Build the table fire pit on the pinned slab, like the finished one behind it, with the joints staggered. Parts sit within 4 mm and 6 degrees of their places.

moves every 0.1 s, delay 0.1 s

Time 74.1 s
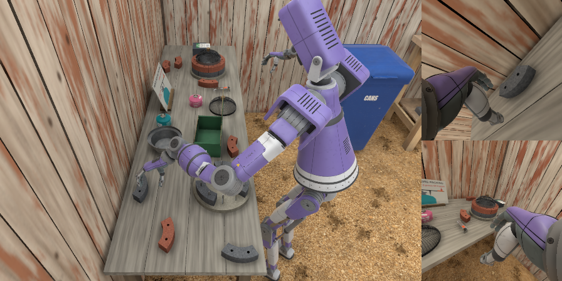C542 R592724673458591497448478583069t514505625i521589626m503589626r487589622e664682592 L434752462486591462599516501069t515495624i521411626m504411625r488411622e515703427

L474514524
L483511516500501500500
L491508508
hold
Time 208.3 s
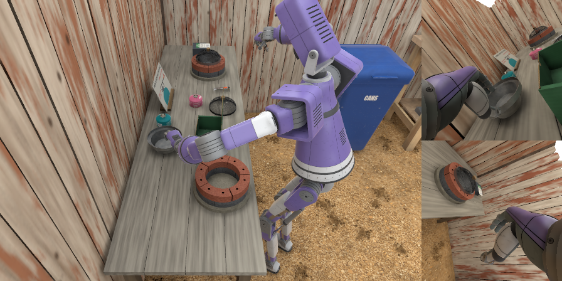C542 R584699693539580545441484579061t515508624i521585626m504585625r488585622e643647614 L456750525473585545543553426041t515481624i521425626m504424625r488424622e503673436

hold
hold
L499504502t500497500i500504500m500502500r500503500
L498510504t500495500i500506500m500505500r500505500
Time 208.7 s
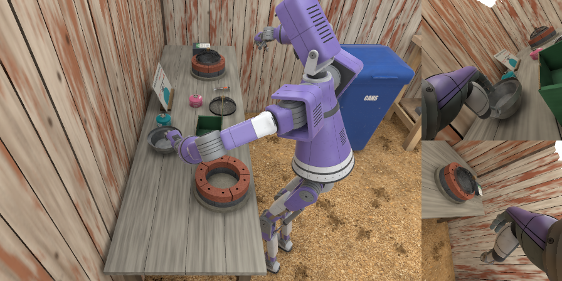C542 R584699693539580545441484579061t515508624i521585626m504585625r488585622e643647614 L456751526474585546543553427039t515480624i521427626m504425625r488425622e502673436

L498514506500501501500t500495500i500506500r500505500
L497515506t500496500i500506500m500504500r500505500
L498515504t500496500i500506500m500504500r500505500
L499513502i500506500m500504500r500505500
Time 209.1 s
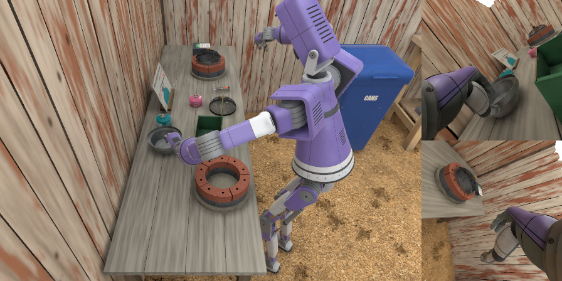C542 R584699693540580545441484579061t515508624i521585626m504585625r488585622e643647614 L455757528473585546542553427028t516475624i521434626m504430625r488431622e502678441

L500509500t499496500i500507499m500504500r500505500e499503508
L499505499t499496500i500507499m500505500r500505500
Lt500496500i500506500m500504500r500505500
L501502500t500496500m500505500r500506500
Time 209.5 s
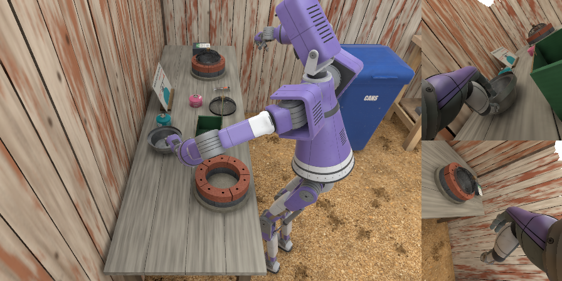C542 R584699693539580545441484579061t515508624i521585626m504585625r488585622e643647614 L455760528473585546542553427017t515471624i521442625m504436625r488437622e502679444

Lt500496500i500504500m500505500r500506500
Lt500495500i500506500m500505500r500506500
Lt500495500i500503500m500505500r500506500
Lt500495500i500500499m500505500r500506500
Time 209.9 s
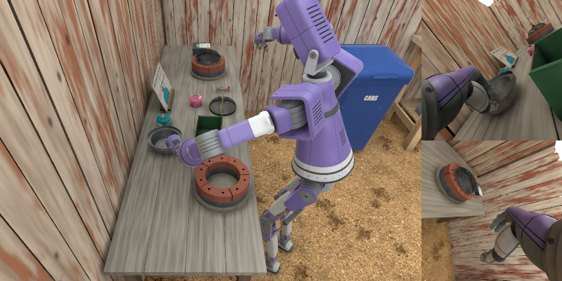C542 R584699693539580545441484579061t515508624i521585626m504585625r488585622e643647614 L455760528473584546542554427007t515465624i521445626m504442625r488444622e502679444

Lt500495500m500505500r500500499
Lt500500499m500505500
Lt500501500m500505500
Lt501486495i500509497m500503498r500503499
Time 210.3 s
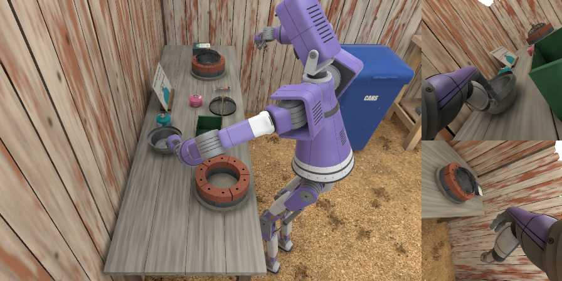C542 R584699693540580545441484579061t515508624i521585626m504585625r488585622e643647614 L455760528473585546542553427003t515464624i521444625m504447626r488443621e502679444

Lt503471487i499516493m501507495r500503499
Lt505461479i499522490m501510493r500505498
Lt505464480r501506498
L499499500500500500500i499521490
L499499500i500521489m500511494r501506497
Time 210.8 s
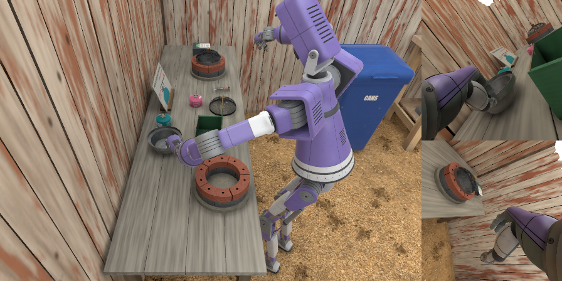C542 R584699693539580545441484579061t515508624i521585626m504585625r488585622e643647614 L455760528473585546542553426000t515459623i519446625m505447625r488444621e502679444

Lt505467481r501506497
L500499500
L499496501498499499500
L498492502496499498500
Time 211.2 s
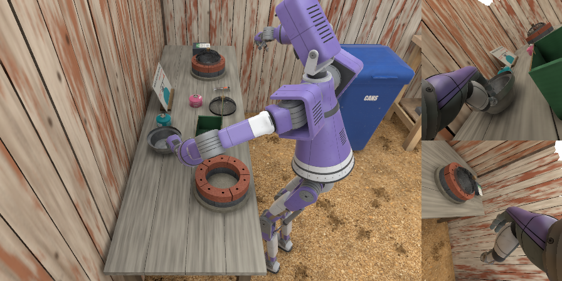C542 R584699693539580545441484579061t515508624i521585626m504585625r488585622e643647614 L455760528474585545542552426000t516459623i521446625m504447625r488445621e502678443

L498487503493500496500
L497483505490500494500e497484497
L497478508487500493500
L498478510486501491500
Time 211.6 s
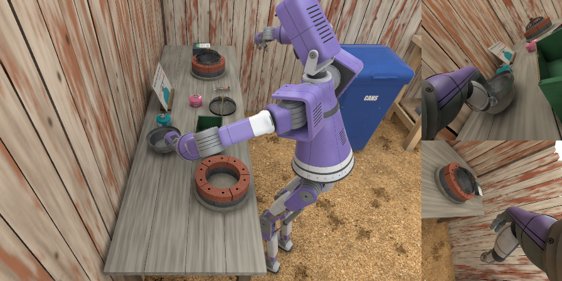C542 R584699693539580545441484579061t515508624i521585626m504585625r488585622e643647614 L454753529482593531546536419000t516459623i521446625m503447625r488445621e500670444

L495476512484500491500
L492478511484500491500t503468482i498523488r500503499
L491480510487500493500
L494488507490499495500
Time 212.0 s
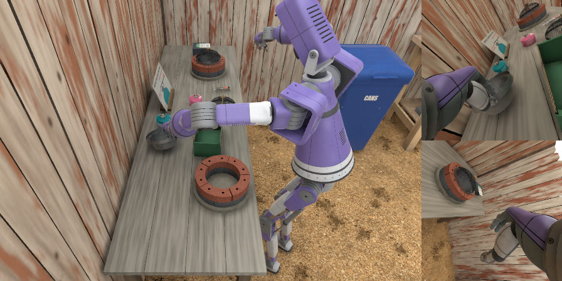C542 R584699693540580545441484579061t515508624i521585626m504585625r488585622e643647614 L452745533494599512548514414000t517458623i521446625m503447625r488446621e497651461

L494490506492499497500e501492516
L495491507492499497500e501497512
L494490509491500496500
L492488514488500494500t502468482m501510494r500504498
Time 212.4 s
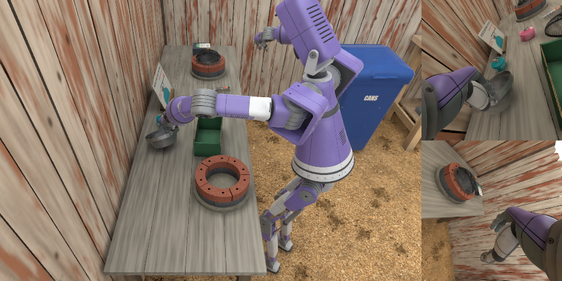C542 R584699693540580545441484579061t515508624i521585626m504585625r488585622e643647614 L450742535501600499550499413000t517458623i521446625m503447625r488446621e497650468

L491485516486500493500
L492483517486500493500
L494484512490500495500
L498489506495500498500
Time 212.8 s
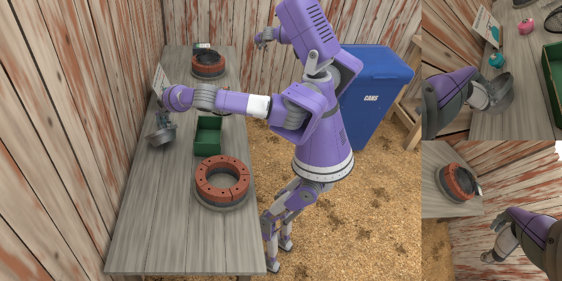C542 R584699693540580545441484579061t515508624i521585626m504585625r488585622e643647614 L447736541511597480548477415000t517458623i521445625m503447625r488446621e499653483

L499493501e500503500
L499492500t501468483e498500495
L499487499
L500480500
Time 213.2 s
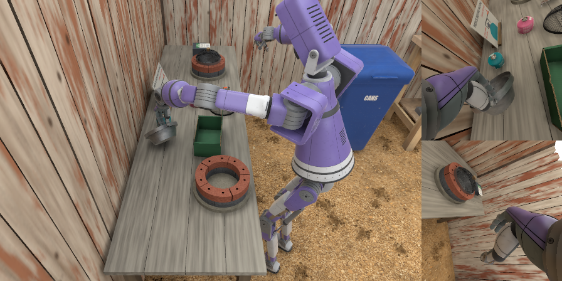C542 R584699693540580545441484579061t515508624i521585626m504585625r488585622e643647614 L447732542513596477548474416000t516458623i521445625m503447625r488446621e499653482

L500473500
L500469500
L500469500
L500475500
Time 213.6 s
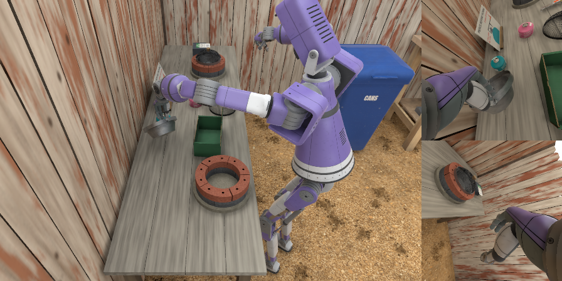C542 R584699693540580545441484579061t515508624i521585626m504585625r488585622e643647614 L447721541512597477548474416000t516458623i521445625m503447625r488445621e499645480

L500484500
L500489501
L500493500t500468483i498524487
hold
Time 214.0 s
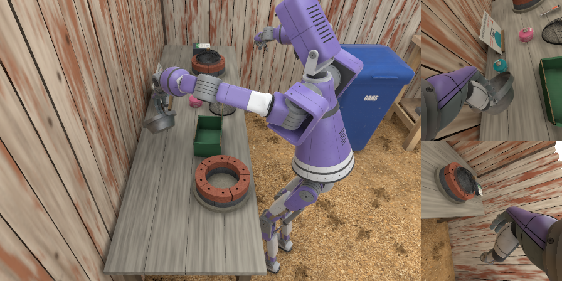C542 R584699693540580545441484579061t515508624i521585626m504585625r488585622e643647614 L447715541512597477548474416000t516458623i521445625m503447625r488445621e500643479

hold
hold
B499500502
B496499511
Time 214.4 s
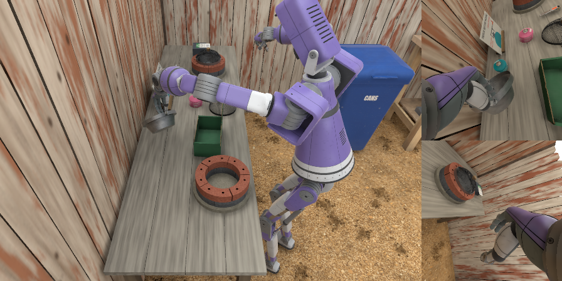C542 R584699693540580545441484579061t515508624i521585626m504585625r488585622e643647614 L447715541512597477548474416000t516458623i521445625m503447625r488445621e500642479

B491497523
B486494536
B482493548
B479491557
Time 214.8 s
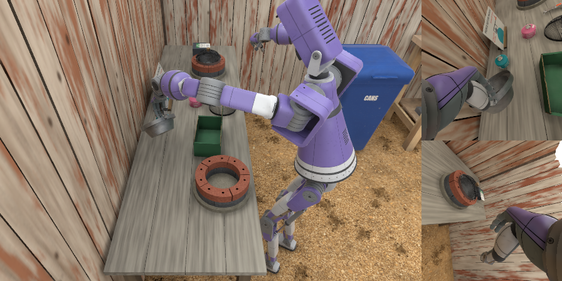C542 R572699689536580548435484574061t515508624i521585626m504585625r488585622e636647615 L448715527514597478554474420000t516458623i521446625m503447625r488445621e507642466

B476490564
B474489572
B472488576
B472488577
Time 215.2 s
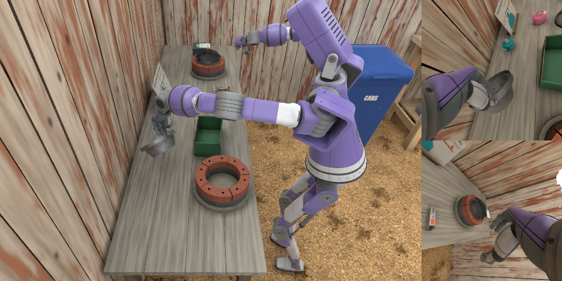C542 R546699675526580554422484560061t515508624i521585626m504585625r488585622e622647616 L456715491518597481569474433000t516458623i521445625m503447625r488445621e527642443

Lt499469483i498525487m502510495r501505498 B472488576
B473489573
B475490567
B478491560
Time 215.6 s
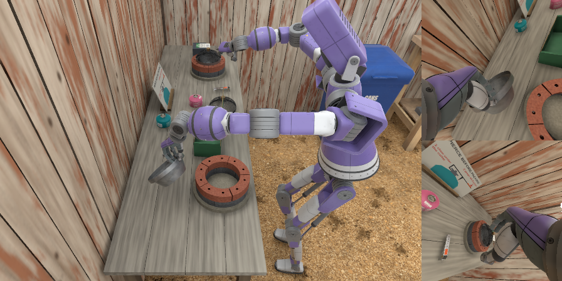C542 R520699653513580559410484541061t515508624i521585626m504585625r488585622e608647612 L474715453522597486583474450000t516458623i521446625m504447625r488445621e553642423

B482492551
B485494541
B489496529
B494498516
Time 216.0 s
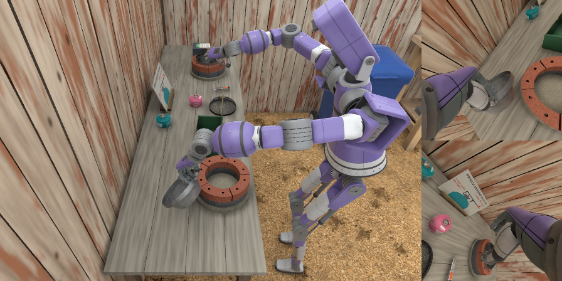C542 R506699636504580560405484527061t515508624i521585626m504585625r488585622e600647609 L489715432524597489589474463000t516458623i521446625m504447625r488445621e570642415

hold
hold
hold
hold
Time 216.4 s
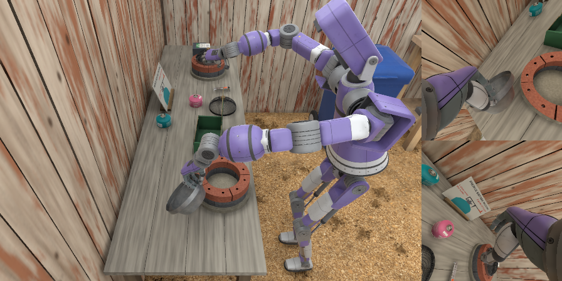C542 R504699634503580560405484526061t515508624i521585626m504585625r488585622e599647609 L491715430524597490590474464000t516458623i521446625m504447625r488445621e571642414

hold
hold
hold
L500497501500501501500
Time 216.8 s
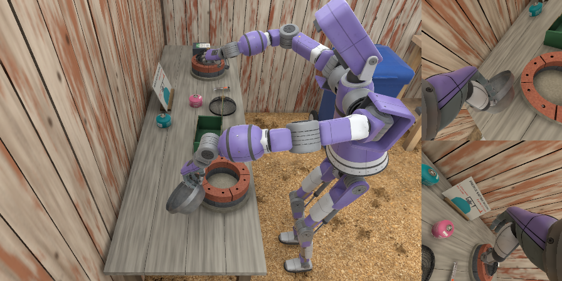C542 R504699634503580560405484526061t515508624i521585626m504585625r488585622e599647609 L491715430524597490590474464000t516458623i521446625m504447625r488445621e571642414

L502495502500503501500
L504491505500505500500
L507490508500508500500i498525486m501509495
L512488514500511501500
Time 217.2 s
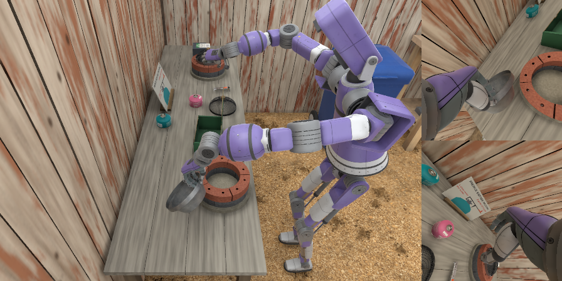C542 R504699634503580560405484526061t515508624i521585626m504585625r488585622e599647609 L492712431524596488587474459000t516458623i521446625m504447625r488445621e572641413

L516487520500512501500
L520486524500514500500
L522489526500515500500
L522490527501515500500
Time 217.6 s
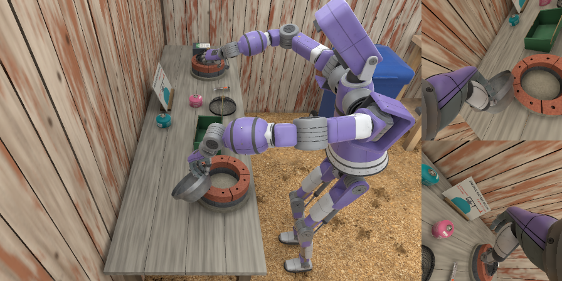C542 R504699634503580560405484526061t515508624i521585626m504585625r488585622e599647609 L500707441520596483576474441000t515458623i521446625m504447625r488445621e575634410

L523491528501515500500
L523493527500515500500
L523494527500515500500
L523496527500515500500
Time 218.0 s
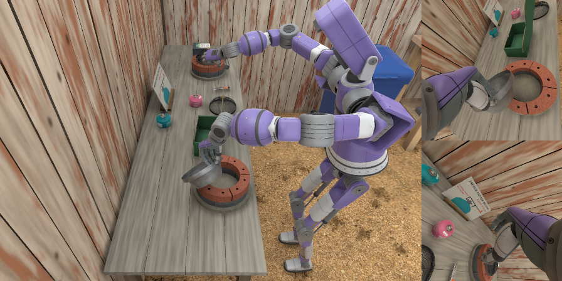C542 R504699634503580560405484526061t515508624i521585626m504585625r488585622e599647609 L510705453516596479561474425000t515458623i521446625m504447625r488445621e577630409

L522497527501515500500
L520499524501514500500
L517501519501513500500
L513501515501511500500
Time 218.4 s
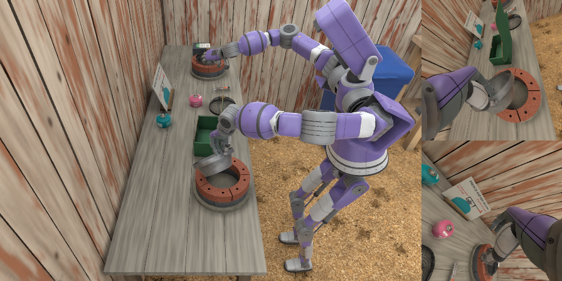C542 R504699634503580560405484526061t515508624i521585626m504585625r488585622e599647609 L518704462512596476546474415000t515458623i521446625m504447625r488445621e577629410

L509502511500509500500
L506501507500505500500
L504501504501502500500
hold
